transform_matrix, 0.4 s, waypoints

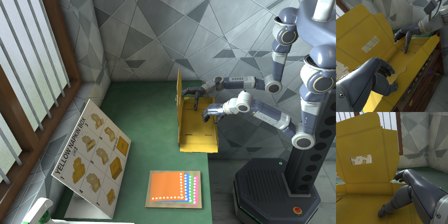R 576 -108 838, 46 71 -53, 86 -21 46, 96, tips 21 -13 123, 21 99 126, 4 107 125, -12 106 122, -28 104 102. L 442 54 857, 14 -16 -98, -87 45 -20, 29, tips 14 -28 124, 21 -71 125, 4 -72 125, -12 -72 122, -28 -74 109. Base. Camera 559 1091 1730, 8 -78 -62, -100 -6 -6
right matrix: -0.216 0.862 0.459 0.576 0.669 -0.212 0.712 -0.108 0.711 0.461 -0.531 0.838; gripper: 0.096; thumb: 0.021 -0.013 0.123; index: 0.021 0.099 0.126; middle: 0.004 0.107 0.125; ring: -0.012 0.106 0.122; little: -0.028 0.104 0.102
left matrix: -0.476 -0.868 0.143 0.442 -0.877 0.455 -0.155 0.054 0.069 -0.200 -0.977 0.857; gripper: 0.029; thumb: 0.014 -0.028 0.124; index: 0.021 -0.071 0.125; middle: 0.004 -0.072 0.125; ring: -0.012 -0.072 0.122; little: -0.028 -0.074 0.109
base: 0.000 0.000 0.000

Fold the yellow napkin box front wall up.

right matrix: -0.238 0.854 0.463 0.573 0.686 -0.189 0.703 -0.105 0.687 0.485 -0.541 0.827; thumb: -0.003 -0.021 0.116; index: 0.022 0.098 0.126; ring: -0.012 0.107 0.122; little: -0.028 0.101 0.104
left matrix: -0.516 -0.817 0.258 0.405 -0.854 0.471 -0.220 0.050 0.059 -0.334 -0.941 0.863; gripper: 0.031; thumb: 0.015 -0.024 0.124; middle: 0.004 -0.071 0.126; ring: -0.012 -0.073 0.122
